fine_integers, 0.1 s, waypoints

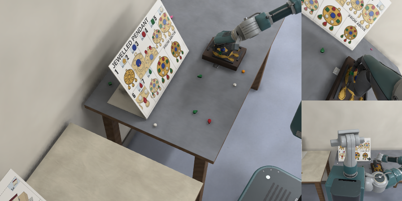R 537 -224 40, 0 -1 -100, 100 9 0, 3, tips 18 33 106, 18 58 108, 7 45 63, -10 42 56, -22 42 51. Base. Camera 42 974 1471, 35 -46 -81, -83 -56 -3
53686,-22448,3965,21241,23137,-101,295,1801,3350,10624,1844,5827,10792,677,4462,6270,-993,4197,5616,-2178,4178,5091,0,0,0

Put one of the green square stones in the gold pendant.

53731,-22524,3794,21241,23110,-79,0,1856,3680,10463,1866,5421,10543,676,4412,6334,-1040,4150,5673,-2109,4105,5139,-17,17,1
